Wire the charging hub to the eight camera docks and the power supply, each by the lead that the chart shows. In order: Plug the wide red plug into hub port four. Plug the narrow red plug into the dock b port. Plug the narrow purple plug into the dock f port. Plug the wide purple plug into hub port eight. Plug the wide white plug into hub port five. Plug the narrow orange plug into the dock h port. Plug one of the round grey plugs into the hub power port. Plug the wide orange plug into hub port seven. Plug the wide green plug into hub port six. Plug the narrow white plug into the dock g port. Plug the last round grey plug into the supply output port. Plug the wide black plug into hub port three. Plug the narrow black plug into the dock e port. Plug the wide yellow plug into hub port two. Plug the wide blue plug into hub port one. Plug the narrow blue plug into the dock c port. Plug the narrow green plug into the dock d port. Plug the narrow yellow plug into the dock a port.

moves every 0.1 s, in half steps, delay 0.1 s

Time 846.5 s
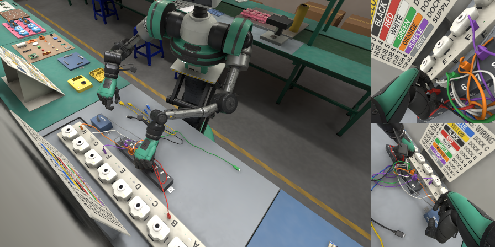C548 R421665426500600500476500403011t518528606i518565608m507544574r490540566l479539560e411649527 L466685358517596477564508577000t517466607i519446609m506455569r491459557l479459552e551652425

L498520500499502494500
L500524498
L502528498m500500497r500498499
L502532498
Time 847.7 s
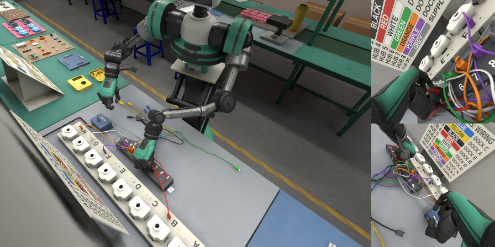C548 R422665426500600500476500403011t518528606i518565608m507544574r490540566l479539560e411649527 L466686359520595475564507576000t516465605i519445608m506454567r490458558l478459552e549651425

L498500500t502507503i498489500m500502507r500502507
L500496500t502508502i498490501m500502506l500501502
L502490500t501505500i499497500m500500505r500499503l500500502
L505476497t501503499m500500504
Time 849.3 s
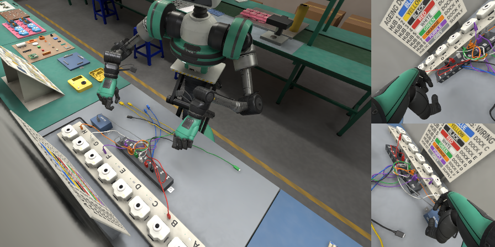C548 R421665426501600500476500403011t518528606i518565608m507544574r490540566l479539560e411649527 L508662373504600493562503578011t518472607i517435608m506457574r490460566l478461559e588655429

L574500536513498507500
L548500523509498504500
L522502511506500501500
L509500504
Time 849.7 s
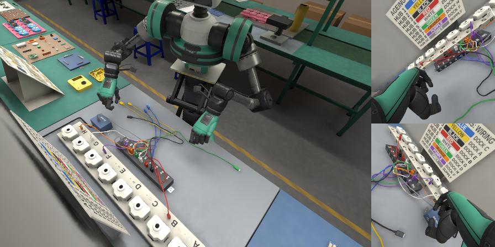C548 R421665426501600500476500403011t518528606i518565608m507544574r490540566l479539560e411649527 L519662378500600499562501579011t518472607i517435608m506457574r490460566l478461559e598655435

hold
L500500500
hold
B500502498
B499507490
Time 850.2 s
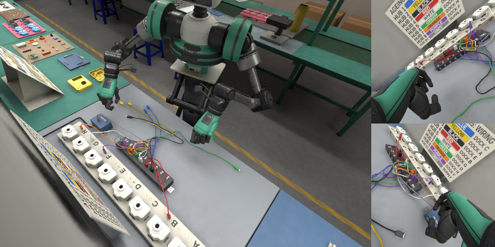C548 R421665426501600500476500403011t518528606i518565608m507544574r490540566l479539560e411649527 L519662378500600500562500579011t518472607i517435608m506457574r490460566l478461559e598655435

B498514478
B497523466
B496531456
B496538446
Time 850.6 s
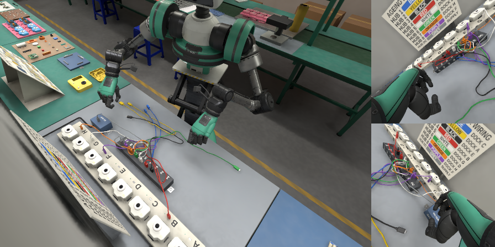C548 R421666430501600500471500404011t518528606i518565608m507544574r490540566l479539560e417649531 L517662377501600500566500575011t518472607i517435608m506457574r490460566l478461559e598655429

B496544436
B496549428
B496553422
B496557418
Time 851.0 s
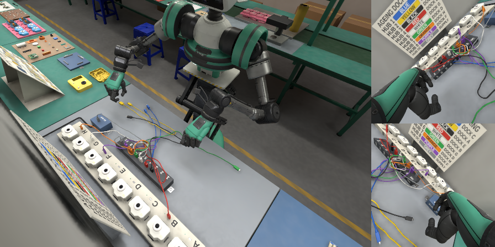C548 R425665442501600500455500411011t518528606i518565608m507544574r490540566l479539560e438649542 L510662374500600500578500563011t518472607i517435608m506457574r490460566l478461559e600655411

B495559415
B495559413
B496559414
B496557417
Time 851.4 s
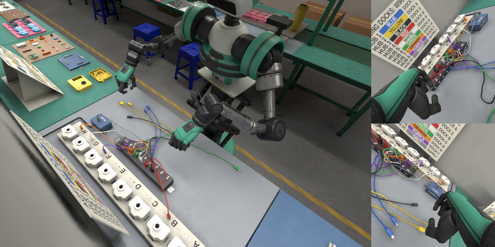C548 R434665456500600500436500423011t518528606i518565608m507544574r490540566l479539560e469649552 L501662371500600500590500543011t518472607i517435608m506457574r490460566l478461559e596655387

B496554422
B496549428
B496545435
B496538444
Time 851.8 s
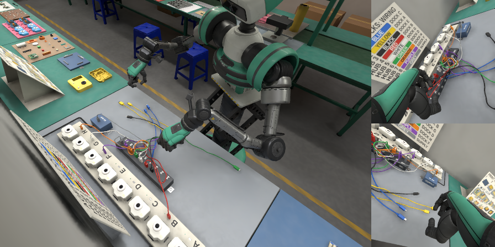C548 R445665469500600500419500441011t518528606i518565608m507544574r490540566l479539560e506649553 L490662370500600500598500520011t518472607i517435608m506457574r490460566l478461559e585655361

B496531455
B497523466
B498516477
hold
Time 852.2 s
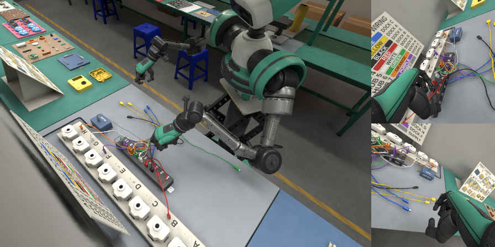C548 R452665474500600500413500450011t518528606i518565608m507544574r490540566l479539560e518649551 L485662370500600500600500509011t518472607i517435608m506457574r490460566l478461559e580655353

hold
hold
hold
hold
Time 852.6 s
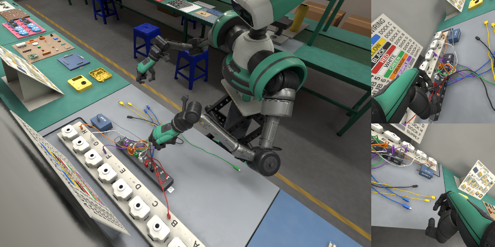C548 R453665475500600500412500452011t518528606i518565608m507544574r490540566l479539560e520649551 L484662371500600500600500507011t518472607i517435608m506457574r490460566l478461559e578655351

hold
R496502491500492500500 L500500502497506503500t500501500i500498500
R488506481500484500500 L496498509496516507500
R475510462500470500500 L492496517493528513500
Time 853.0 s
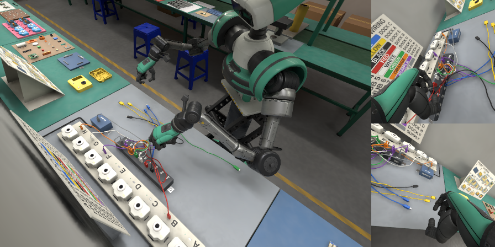C548 R452666474500600500414500449011t518528606i518565608m507544574r490540566l479539560e519649550 L484662371499600499600501505012t518472607i517434608m506457574r490460566l478461559e579655351

R469516444500456500500 L488496520490540516500
R462518430500446502500 L487496524488550520500
R459520426500442502500 L486498526485554523500
R457520425498440502500 L486496528484556525500
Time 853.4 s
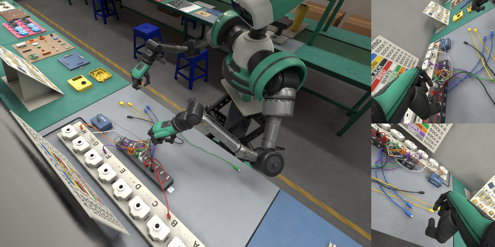C548 R447668465500600500430501429011t518528606i518565608m507544574r490540566l479539560e513650543 L481661375488599494598510481013t518473607i517433608m506457574r490460566l478461559e582655350

R458522428498442502500 L486496528487556524500
R460530430498450502500 L486494528487556524500
R460540428500456500500 L486496528487556524500
R461554432500470500500 L486496528487556524500
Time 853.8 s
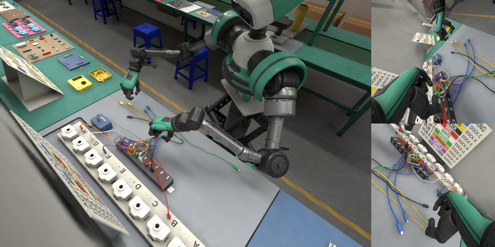C548 R438673451500600500462500408011t518528606i518565608m507544574r490540566l479539560e503648528 L478660380469595492580522444013t518473607i517433608m506457574r490460566l478461559e585653348

R466562440500482502500 L486496528487556524500
R477556456 L486496528487554524500
R485540472 L486494528487552524500
R492520488 L488494528487554524500e472506508
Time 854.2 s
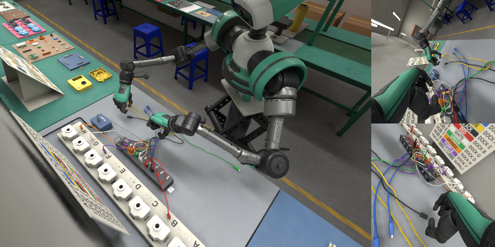C548 R431685438500600501476501403011t518528606i518565608m507544574r490540566l479539560e499646512 L474659387450587500545525414013t518473607i517433608m506457574r490460566l478461559e582652347

L488494528485556523500e465506511
R500500500 L488496528485556523500
L486494528487556524500
L488496528487556524500
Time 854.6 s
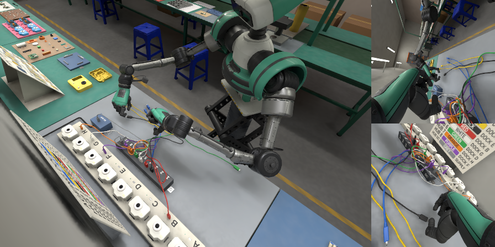C548 R430687437500600500476500403011t518528606i518565608m507544574r490540566l479539560e499647512 L471658392440579510511521403013t518473607i517433608m506457574r490460566l478461559e577652349

L486496528485556523500
L486496526485552523500
L489496524488548520500
L492496519491536514500
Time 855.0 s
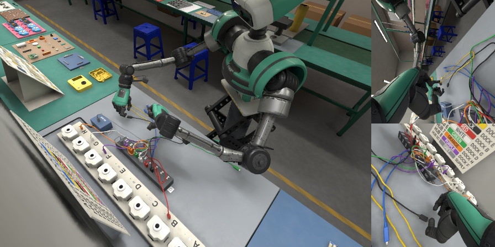C548 R430687437500600500476500403011t518528606i518565608m507544574r490540566l479539560e499647512 L468657399434569529467508406013t518473607i517433608m506457574r490460566l478461559e565651352

L496498511494524509500
L497498503497512505500
L500500502
hold
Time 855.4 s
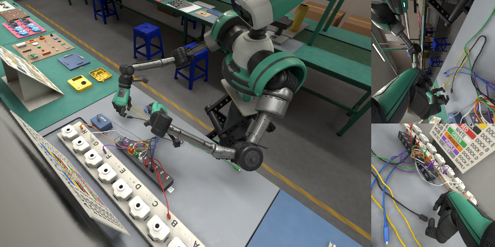C548 R430687437500600500476500403011t518528606i518565608m507544574r490540566l479539560e499647512 L467656401435567536453502412013t518473607i517433608m506457574r490460566l478461559e561650353

hold
hold
R498512502498496500500
R497524503498492500500
R497538503500490500500
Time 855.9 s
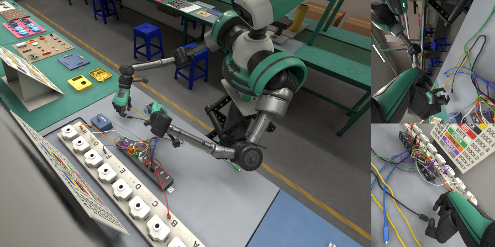C548 R430689437500600500477500403011t518528606i518565608m507544574r490540566l479539560e499647512 L467656401435567536453502412013t518473607i517433608m506457574r490460566l478461559e561650353

R497540503500492500500
R500536502500494500500
R500526502
R502518500 L502498500
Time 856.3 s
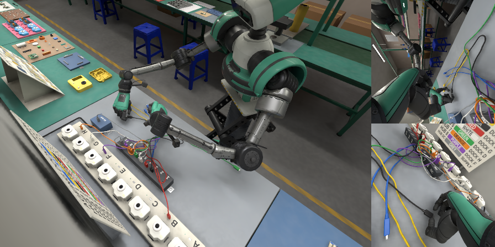C548 R429696438500600500483500402011t518528606i518565608m507544574r490540566l479539560e499647510 L467656401435567536453502412013t518473607i517433608m506457574r490460566l478461559e561650353

R500512500
R500508500
hold
Ri499502501
hold
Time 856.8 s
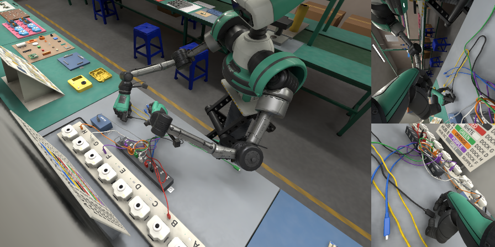C548 R429698438500600499483499402011t518528606i518564607m507544574r490540566l479539560e499648509 L467656401435567536453502412013t518473607i517433608m506457574r490460566l478461559e561650353

Rt500500501
Rt500505501i500496501
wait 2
Rt500503500i500495501
hold
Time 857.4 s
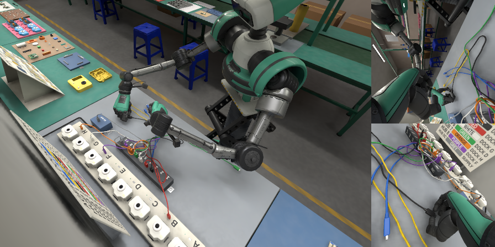C548 R429697438500600500483499402005t517532606i518561607m507544574r490540566l479539560e499648509 L467656401435567536453502412013t518473607i517433608m506457574r490460566l478461559e561650353

Rt500502500i501495500
Rt500499499i500499499l500500499
Rt501502498i501497498m500500498r500500498l500500498
Rt501504497i501496497m500500497r500500497l501500497
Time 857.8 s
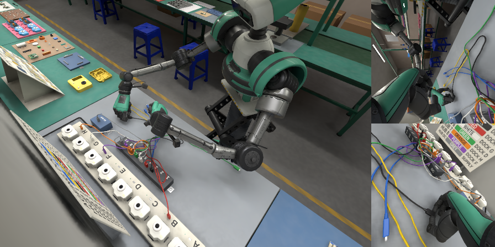C548 R429697437500600499483499402003t517533606i518559608m507544574r490540566l479539560e499648509 L467656401435567536453502412013t518473607i517433608m506457574r490460566l478461559e561650353

Rm500500497r500500497
Rt500505499i500495499m500500497r500500497l501501497
Rm500500497r500500497
Ri501494499m500500497r500500497l500500498
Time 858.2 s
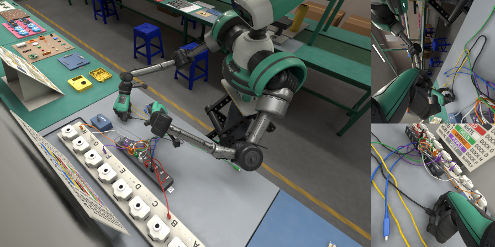C548 R429698438500600499483499402002t518534605i519559606m507544571r490540563l479539556e499648509 L467656401435567536453502412013t518473607i517433608m506457574r490460566l478461559e561650353

R502506502t500505498i501494498m500500497r500500497l500500498
hold
Rt500507497i501492497m500500497r500501498l500501498
R497502503t501513493i502487493
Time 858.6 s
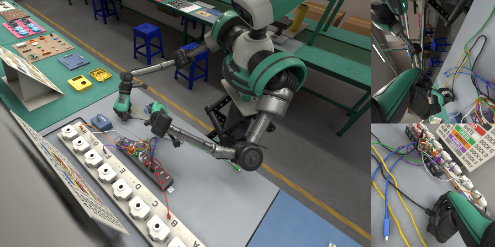C548 R429697437500600499483499402002t518534606i518558607m507544566r490540559l479540553e499648509 L467656401435567536453502412013t518473607i517433608m506457574r490460566l478461559e561650353

R493498505t502517490i503483490m500501498
R478490506t502517490m500501498r500501499l500501499
R462480506500500498500t503518490i497484490
R449470508499502496500i501483489r499501499l500501499
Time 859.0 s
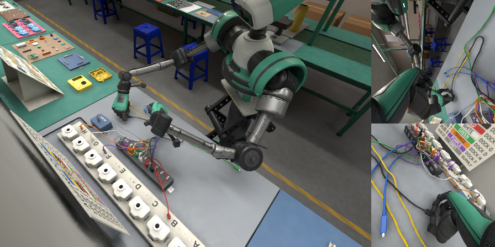C548 R426696438500600500482500402002t517534606i521557608m507545564r490541558l478541552e498647508 L467656401435567536453502412013t518473607i517433608m506457574r490460566l478461559e561650353

R452464506497502493500r499501499
R478454499495506485500
R514446491491508474500
R551448482489512465500
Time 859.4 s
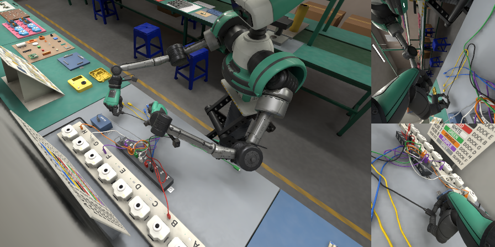C548 R420689439508600497480499402002t517534606i518558608m507545563r490542557l478542551e493637501 L467656401435567536453502412013t518473607i517433608m506457574r490460566l478461559e561650353

R577458475488514461500
R596468469485514454500 L500496510
R606474465484514452500 L499494524
R610474464484516450500 L499486553
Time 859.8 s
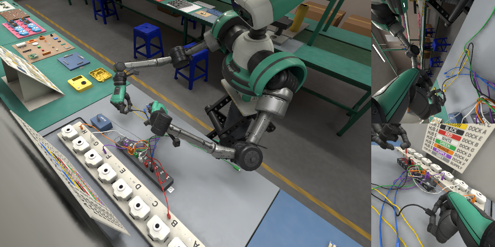C548 R437680433535593486470496405002t517534606i518558608m507545563r490542557l478542551e496642505 L467656402435567536453503412013t518473607i517433608m506457574r490460566l478461559e561650353

R610476464484516450500 L500482576500498500500
R605476467484514452500e544550522 L500484586
R596480469485514456500 L501496580
R572484477489510465500 L503516554500500500500
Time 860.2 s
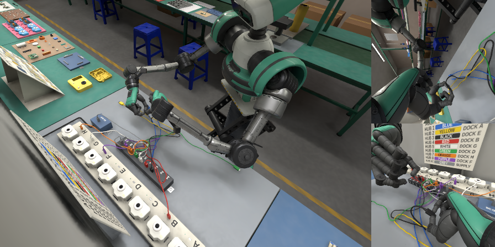C548 R461674425562572470458498409002t517534607i518558608m507545563r490542557l478542551e506656510 L467653419435567536454502411013t518473607i517433608m506457574r490460566l478461559e557652358

R548490484493506476500 L504534528
R522494492 L505534507
L503524503
R500498500498500498500 L502512500
